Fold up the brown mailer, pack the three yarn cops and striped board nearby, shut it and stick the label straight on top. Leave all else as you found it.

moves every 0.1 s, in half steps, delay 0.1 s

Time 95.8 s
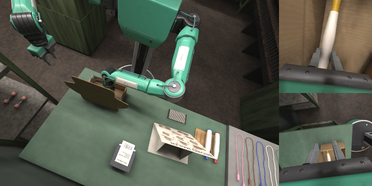C563 R406650359500600500531500595038e374597446 L473709331488593464529537588028e563630318

L501520496
hold
hold
hold
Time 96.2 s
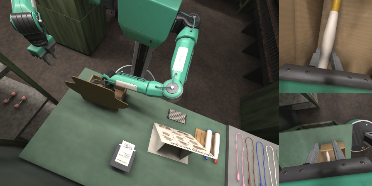C563 R406650359500600500531500595038e374597446 L473714330488593464529538588028e563633318

hold
L502498502500500500511
hold
hold
hold
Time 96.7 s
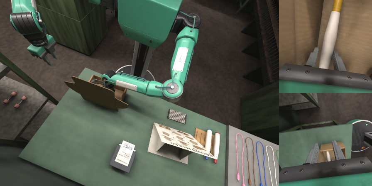C563 R406650359500600500531500595038e374597446 L473714330488593464529537588039e563633318

L502494502
L503480505e497484497
L504458509
L507428515
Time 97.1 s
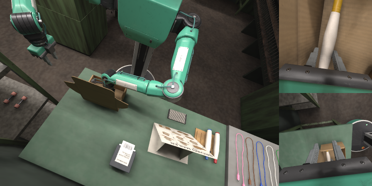C563 R406650359500600500531500595038e374597446 L473712330488593464529538588039e563632318

L512406518
L531406518502494500500
L556424514504486499500e538458485
L594454499506474499500e570474482
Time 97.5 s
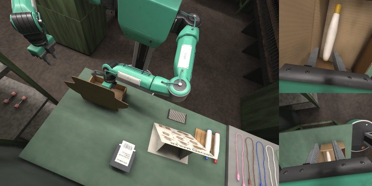C563 R406650359500600500531500595038e374597446 L477694334489593465527537589039e565623316

L624478488508466498500e600488481
Re501494496 L636494477510462498500e618498486
L637498471510462498500
L636500465510464500500
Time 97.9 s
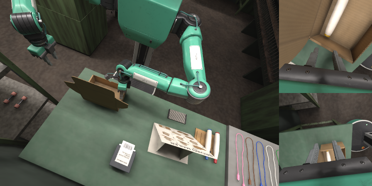C563 R406650359500600500531500595038e374597446 L503689331498595469504531595039e585619312

L633502462510466500500
L631502456508468500500e637494524
L629502452508468500500e635486533
L626504451508468500500e631490542
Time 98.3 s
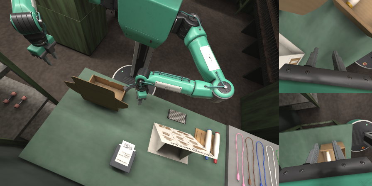C563 R406650359500600500531500595038e374597446 L531690322504597475481525595039e614619316

L627506447506468501500e625494552
L625506447507470503500e614490558
L623504445507472503500
L622506442507472503500
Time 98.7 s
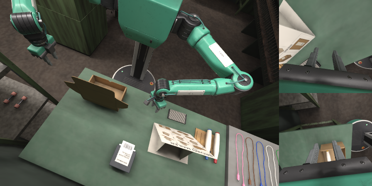C563 R406650359500600500531500595038e374597446 L554691313507598482462520590039e641616327

L620506442505472503500
L618506442505472503500
L618506440505472503500
L619508438505472503500e546488547
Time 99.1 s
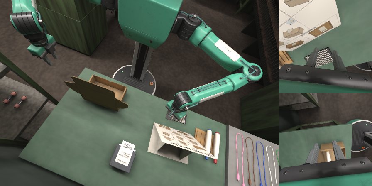C563 R407650359500600500531500595038e374597446 L580692300508599488443514581039e660615341

L618508440505474503500
L619506438503472505500
L616506441503472505500
L616506441503472505500
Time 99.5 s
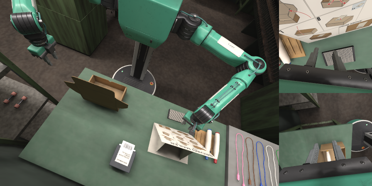C563 R407650359500600500531500595038e374597446 L609695286506600494426509566039e669614352

L615506439503474505500
L617506439503474503500
L616506441503472503500
L616506443503472505500e487502480
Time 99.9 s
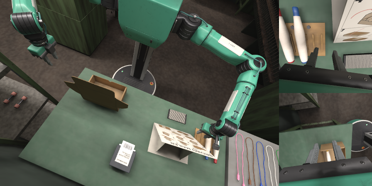C563 R407650359500600500531500595038e374597446 L631696274503600498415504552039e671614355

L610504444501474506500e482502475
L568500466500484502500
L523500491500494500500
hold
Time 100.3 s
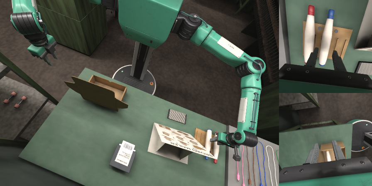C563 R407650359500600500531500595038e374596446 L653698264500600501407499536039e669615352

hold
hold
hold
L497498503
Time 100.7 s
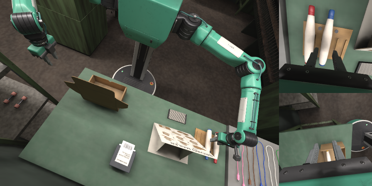C563 R407650359500600500531500595038e374596446 L653698264500600500407500536039e669615352

hold
hold
hold
L500524502500500500513
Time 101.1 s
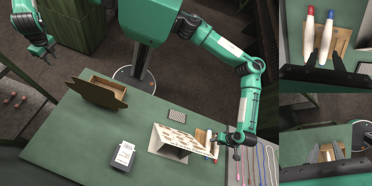C563 R407650359500600500531500595038e374596446 L652698264500600500407500536039e669615352

L500548502
L500556502
L500550502498498500500
L500542502
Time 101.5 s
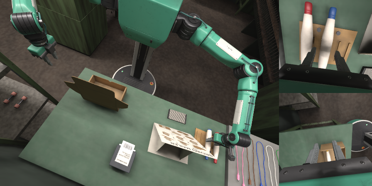C563 R407650359500600500531500595038e374596446 L653708264500600500407500536052e667617350

L500534502
L498518502
L498506502
hold
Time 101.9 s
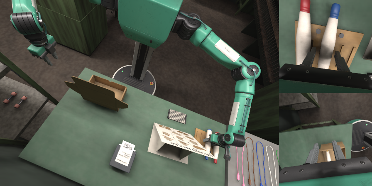C563 R407650359500600500531500595038e374596446 L653714264500600500407500535052e666620349

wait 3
L500496502
L500494502
hold
hold
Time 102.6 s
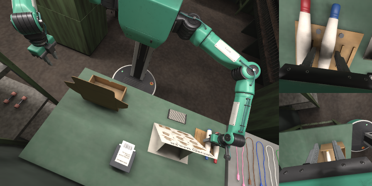C563 R407650359500600500531500595038e374596446 L653714264500600500407500535052e666620349

L498498502
hold
L498498502500500500474
hold
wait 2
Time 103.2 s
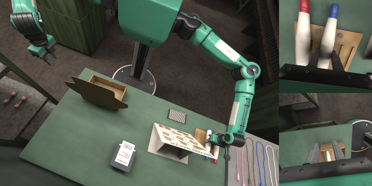C563 R407650359500600500531500595038e374596446 L653714264500600500407500535030e666620348

L500480502
L500450502
L496426519500506500500
L488420548500512498500
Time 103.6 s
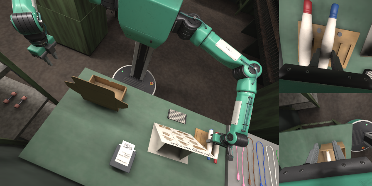C563 R407650359500600500531500595038e374596446 L653708264500600500407500536028e667618350

L476426577500520498500
L459436600500528498500
L442448607500532498500
L427458605500534498500
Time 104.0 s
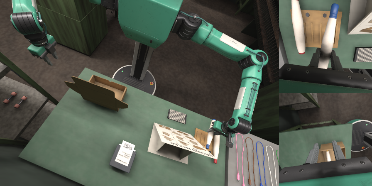C563 R407650359500600500531500595038e374596446 L646693281501600499414502551028e677613364

L411464596500534498500
L399470589500534498500
L391476580500534500500
L387482571500532500500
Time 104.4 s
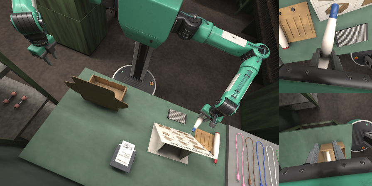C563 R407650359500600500531500595038e374596446 L627686300503600497429504570028e682610374

L381488564500530500500
L378490558500530500500
L375494553500530500500e460506423
L373496547500528498500e447504410
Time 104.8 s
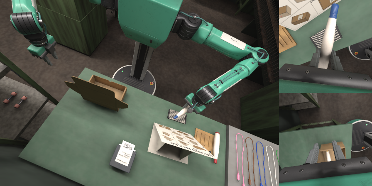C563 R407650359500600500531500595038e374596446 L601684312502600496447505584028e678612367

L372498541498528500500e431508403
L372502541500526500500e420512399
L373502539500526500500e410510400
L373502535498526500500e394510401
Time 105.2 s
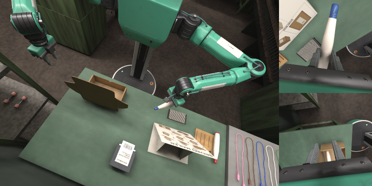C563 R407650359500600500531500595038e374597446 L574684321503600495465506593028e665613347

L372502533498526500500
L370504532498526500500
L370504532498524500500
L370504532498524500500e360512435
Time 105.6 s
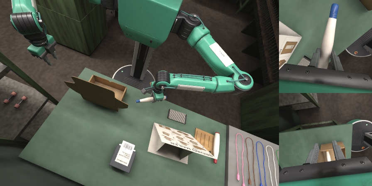C563 R406650359500600500531500595038e374597446 L550685326502600493481507598028e641616327

L371504529498524502500e361506449
L369506530498526502500
L374506531498526500500
L372506531498526500500
